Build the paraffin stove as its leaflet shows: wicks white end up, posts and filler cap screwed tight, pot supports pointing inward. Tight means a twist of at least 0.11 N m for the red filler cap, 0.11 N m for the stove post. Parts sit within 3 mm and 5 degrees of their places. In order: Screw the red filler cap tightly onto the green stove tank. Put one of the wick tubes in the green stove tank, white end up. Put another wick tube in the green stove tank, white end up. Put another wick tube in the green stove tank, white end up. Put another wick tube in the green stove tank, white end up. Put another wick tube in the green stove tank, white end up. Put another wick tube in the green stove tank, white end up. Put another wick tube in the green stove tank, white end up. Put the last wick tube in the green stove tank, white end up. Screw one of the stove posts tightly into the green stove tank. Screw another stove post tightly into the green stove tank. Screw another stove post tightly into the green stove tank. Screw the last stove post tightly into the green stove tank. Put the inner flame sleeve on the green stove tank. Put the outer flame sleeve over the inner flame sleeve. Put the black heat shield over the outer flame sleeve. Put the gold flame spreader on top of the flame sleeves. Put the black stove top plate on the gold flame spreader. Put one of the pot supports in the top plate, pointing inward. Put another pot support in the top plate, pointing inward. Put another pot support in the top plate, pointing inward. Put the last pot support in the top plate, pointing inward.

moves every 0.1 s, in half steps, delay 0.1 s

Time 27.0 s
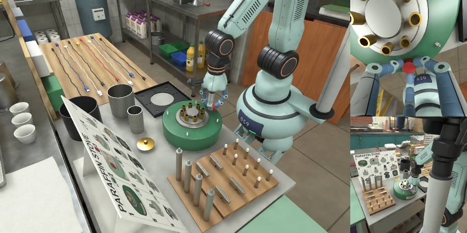C540 R536632426500600500531500595027t500479646i521508646m484514646e592510455

R500484500
R505476488500498500500t500498500i500501500m498500500
R514468469500496500500t500498500i500503500m497499500
R526468444500492500500t500498500i500503501m497499500
R538474416500486500500
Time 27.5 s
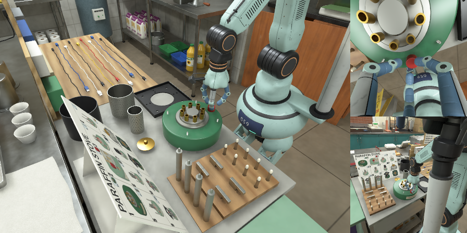C540 R538626421500600500530500595033t500476646i522511646m480513646e596510458

R545482401500480500500t500504501i497500501m503497501
R547490395500478498500t500504500i496499500
R547502395500478498500t500505500i495498500m504497500
R543516405498480498500t500503499i497498499m503498498
R533526426498486500500t500509496i489494495m511493494
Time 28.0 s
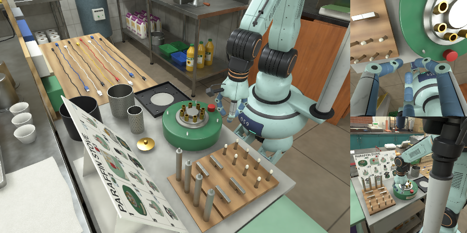C540 R549623398499600501514499599027t500479647i519511647m482511647e591510455

R521534453498492500500t500503499i496498498m504497498
R512532477498496498500t500507497i491495496m510495496
R505526490t500495502i505503503m495503503
R500516498t500496502i505503503
R500506500
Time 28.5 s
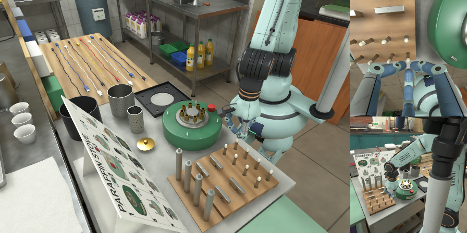C540 R554630386500600501506499600009t500486644i511506643m490506643e586513445

Ri502501501
hold
hold
R500514500
R502528500
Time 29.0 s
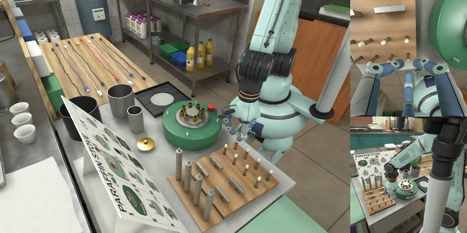C540 R554631386500600500506500600022t500481646i516510646m484509646e585513445

R500534500
R500534500
R500528500t500503499i496498498m504498498
R500520500t500502500i498499500m502499500
R500512500t500503499i496498498m504498498
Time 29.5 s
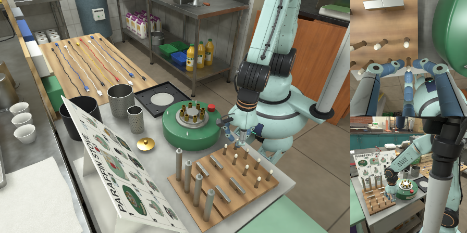C540 R554639386500600500506500600018t500483646i515509646m485508645e582515440

Rt500506497i492495496m508496496
Rt500501500i499499500m501500500
Rt500503499i497498499m503498499
Rt500497501i503502502m497502502
Rt500502499i497498499m503498499
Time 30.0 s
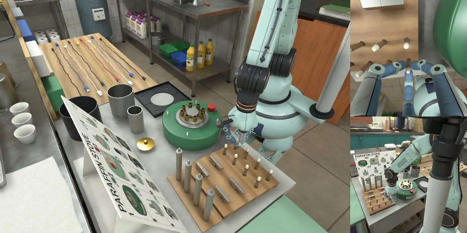C540 R554640386500600500506500600009t500486645i510506644m490506644e582515439

Rt500506497i492495496m508495496
Rt500508497i490494495m509494495
hold
Rm508496496
hold
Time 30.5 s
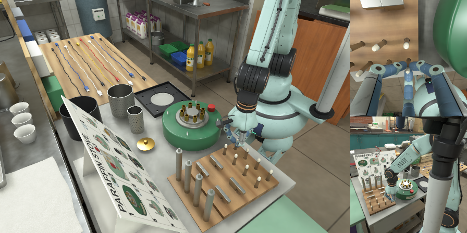C540 R554640386500600500506500600005t500488644i508505644m491505644e582515439

hold
R500494500t500507497
R500486500
R500476500
R498464502
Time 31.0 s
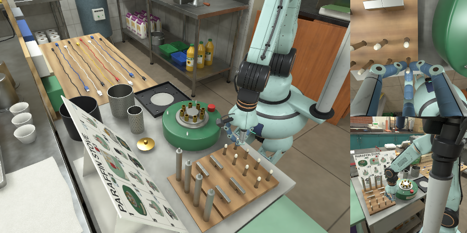C540 R554638386500600500506500600005t500488645i508505644m491505644e582515440

R491450509
R479440521
R457434541500500500500
R438434560
R425440571
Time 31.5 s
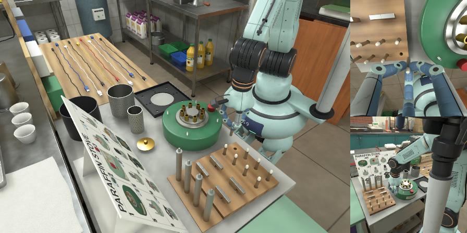C540 R546621394500600499506501600005t500488645i508505644m491505644e589511452

R419448577
R416456580
R416462580
R421474577
R425486571
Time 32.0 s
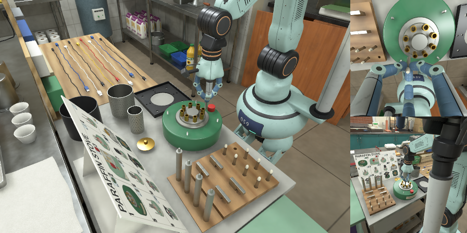C540 R526610413500600499506501600005t500488645i508505644m492505644e592510455

R442504556
R461520537
R479524519
R491520507
hold
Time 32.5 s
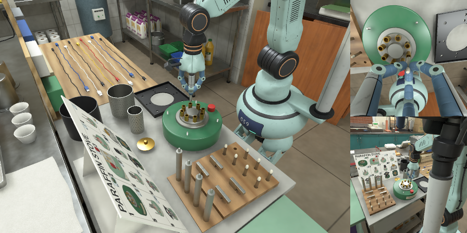C540 R514613424500600500506500600005t500488645i508505644m492505644e587511453

hold
R500500500
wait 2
R500502496
R500504494
R500506496
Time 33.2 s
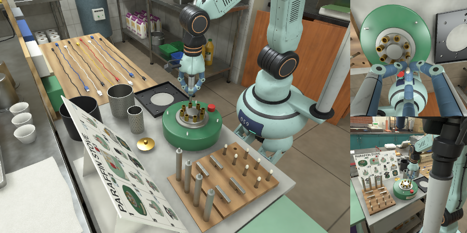C540 R515614424500600500506500600005t500488645i508505644m492505644e586511453

R500508498
R500510500
R500510500
R500510500
R500510500
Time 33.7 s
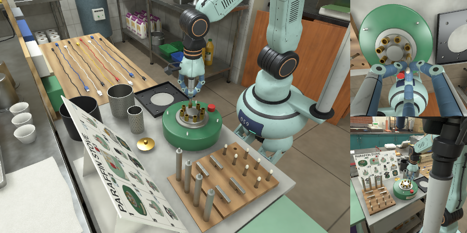C540 R515616423500600500506500600005t500488645i508505644m492505644e585512452

R500510500
R500510500
R502510500
R502510500
R500510500
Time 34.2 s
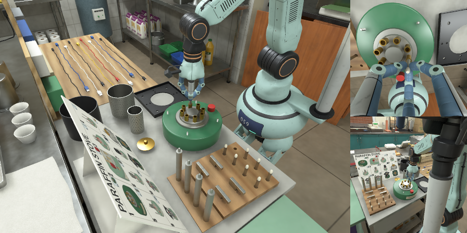C540 R515619423500600500506500600005t500488645i508505644m492505644e584512452

R498510500
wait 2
R500502500t500505497i495496497m505496497
Rt500502499i498499499m502499499
R500500500t500499500i501501500m499501500
R500498500t500497500i502501500m498501500
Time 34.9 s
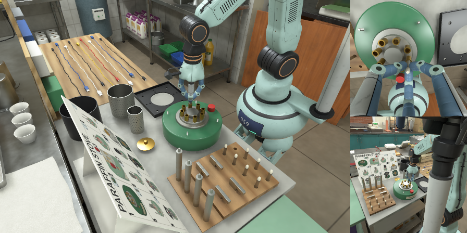C540 R515620424500600500506500600006t500488645i509506644m491506644e583512451

R500490500i502501500m498501500
R500478498
R504454494t500499501i502501501m498501501
R511434485t500498501i504502501m497502501
R527436460t500497502i504502502m496502502
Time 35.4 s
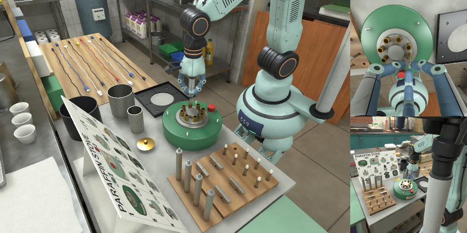C540 R515613423500600500506500600012t500485645i511507645m488507644e586512452

R543454433i504502502m496502502
R556490412t500498501
R567522398
R567546396
R565558402
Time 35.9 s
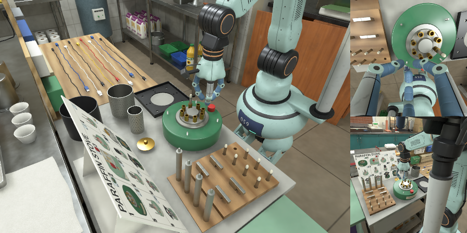C540 R529609401499600501506499600021t500482647i516509647m484509646e590511454

R560568408
R554572419
R538566442
R524556466
R513542483
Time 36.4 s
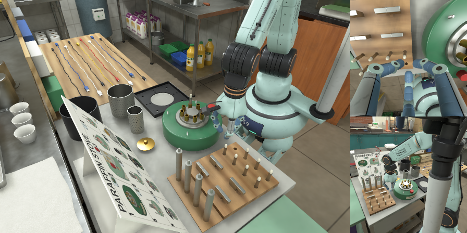C540 R542626381500600501506499600021t500481647i516509647m484509647e582514442

R505528492
R502514498
hold
hold
hold
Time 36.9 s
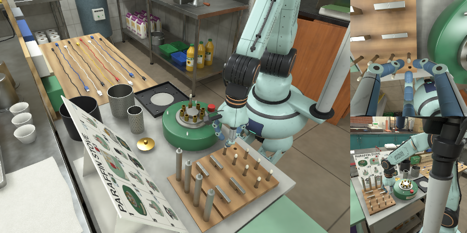C540 R544631379500600500506500600021t500481647i516509647m484509647e580516438

R500514502
R500530502
R500536502
R500534500t500501500i499499500m501499500
R500528500t500504499i495497498m505497498
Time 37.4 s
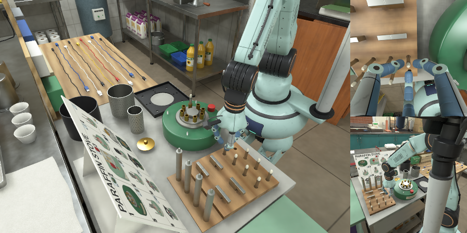C540 R544637380500600500506500600021t500481647i516509647m484509647e578517436

R500520500t500501500i499500500m500499500
R500512500t500504499i495497498m505497498
Rt500500501i501501501m499501501
Rm499501501
Rt500504500i498498501m502499501
Rt500506500
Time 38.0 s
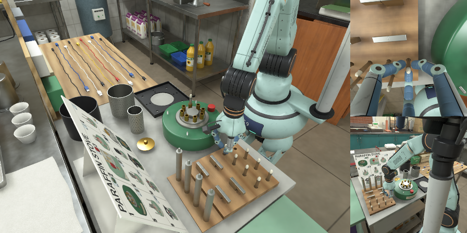C540 R544640380500600500506500600015t500484647i513508646m487508646e577519434

Rt500506500i496497500m504497500
Rt500505500i495498500m504497500
Rt500502499i497499499m502499499
Rt500506496i492496495m507496495
Rt500509494i488492491m512493491
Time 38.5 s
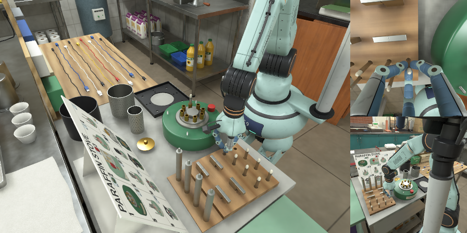C540 R544640379500600500506500600007t500490647i510506648m489506647e577518434

Rt500511494i487492491m514492491
Rt500510495m513493492
Rm513493493
hold
hold
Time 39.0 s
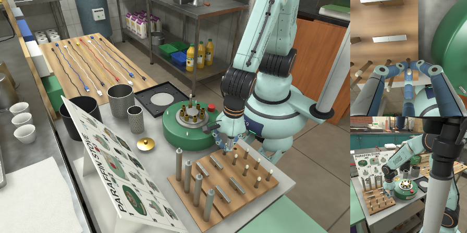C540 R544640379500600500506500600005t500491646i509505646m490506646e577519434

R500494500
R500486500
R500476500
R498464502500498500500
R494448506500492500500
